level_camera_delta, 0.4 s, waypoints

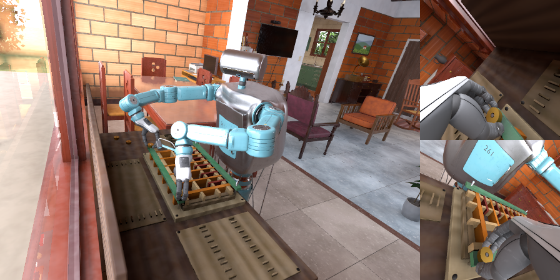R -231 517 1044, 0 100 0, 97 0 -22, 26, tips 15 26 124, 24 66 126, 6 66 126. L -42 517 679, 0 100 0, -30 0 96, 26, tips 15 -25 124, 24 -66 125, 6 -66 125. Base. Camera 586, 5 40 92, 99 -13 0

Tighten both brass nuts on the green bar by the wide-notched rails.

R500500500500527500483t501508498i499494498m500495498 L500501500500527500483t501491498i499504499m500504499 B500500500
